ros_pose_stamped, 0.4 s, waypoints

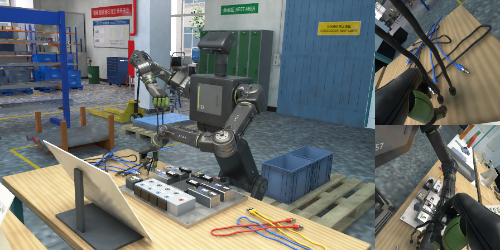R 311 -121 300, -1 0 -100, 0 100 0, 0, tips 18 36 106, 19 53 108, 6 45 63, -10 43 56, -22 41 51. L 386 -113 36, 6 2 -100, -25 97 1, 15, tips 15 -26 124, 16 -68 125, 6 -44 74, -10 -40 66, -21 -39 60. Base. Camera 1358 1113 612, -69 -69 -23, -71 70 3
right_pose: {position: {x: 0.3106, y: -0.1212, z: 0.2997}, orientation: {x: -0.002, y: -1.000, z: 0.001, w: 0.005}}
right_gripper: {position: 0.0000}
right_thumb: {thumb_x: 0.0178, thumb_y: 0.0362, thumb_z: 0.1061}
right_index: {index_x: 0.0190, index_y: 0.0525, index_z: 0.1084}
right_middle: {middle_x: 0.0065, middle_y: 0.0447, middle_z: 0.0627}
right_ring: {ring_x: -0.0100, ring_y: 0.0433, ring_z: 0.0559}
right_little: {little_x: -0.0217, little_y: 0.0415, little_z: 0.0511}
left_pose: {position: {x: 0.3861, y: -0.1126, z: 0.0365}, orientation: {x: -0.128, y: 0.991, z: 0.008, w: 0.032}}
left_gripper: {position: 0.0146}
left_thumb: {thumb_x: 0.0150, thumb_y: -0.0261, thumb_z: 0.1243}
left_index: {index_x: 0.0155, index_y: -0.0677, index_z: 0.1252}
left_middle: {middle_x: 0.0063, middle_y: -0.0435, middle_z: 0.0738}
left_ring: {ring_x: -0.0098, ring_y: -0.0401, ring_z: 0.0663}
left_little: {little_x: -0.0211, little_y: -0.0388, little_z: 0.0597}
base: {forward: 0.0000, left: 0.0000, turn_left: 0.000}

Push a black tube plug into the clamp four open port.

right_pose: {position: {x: 0.3103, y: -0.1213, z: 0.2998}, orientation: {x: -0.002, y: -1.000, z: 0.001, w: 0.005}}
right_gripper: {position: 0.0008}
right_thumb: {thumb_x: 0.0181, thumb_y: 0.0426, thumb_z: 0.1029}
right_index: {index_x: 0.0205, index_y: 0.0457, index_z: 0.1040}
right_middle: {middle_x: 0.0065, middle_y: 0.0444, middle_z: 0.0633}
right_ring: {ring_x: -0.0100, ring_y: 0.0429, ring_z: 0.0557}
right_little: {little_x: -0.0211, little_y: 0.0405, little_z: 0.0519}
left_pose: {position: {x: 0.3872, y: -0.1110, z: 0.0342}, orientation: {x: -0.127, y: 0.991, z: 0.008, w: 0.030}}
left_gripper: {position: 0.0073}
left_thumb: {thumb_x: 0.0150, thumb_y: -0.0311, thumb_z: 0.1243}
left_index: {index_x: 0.0155, index_y: -0.0637, index_z: 0.1251}
left_middle: {middle_x: 0.0063, middle_y: -0.0436, middle_z: 0.0740}
left_ring: {ring_x: -0.0098, ring_y: -0.0402, ring_z: 0.0663}
left_little: {little_x: -0.0208, little_y: -0.0387, little_z: 0.0598}
base: {forward: 0.0008, left: -0.0008, turn_left: 0.000}
